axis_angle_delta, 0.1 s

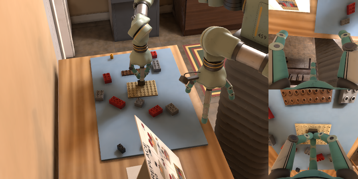R 397 -402 61, 0 -1 -100, -39 92 -1, 1, tips 0 -9 145, 7 4 144, -7 4 144. L 483 -2 245, 0 0 -100, 0 -100 0, 142, tips 0 82 147, 71 -41 147, -71 -41 147. Base. Camera 1209 457 1066, -49 -55 -67, -72 69 -4

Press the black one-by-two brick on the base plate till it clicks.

right position: 0.0 0.0 -0.1; gripper: 0.0; thumb: 0.0 0.1 0.1; index: -0.1 0.0 0.1; middle: 0.1 -0.1 0.1
left position: 0.0 0.0 0.0; rotation: -0.62 -0.78 0.07 0.1
base: 0.0 0.0 0.0
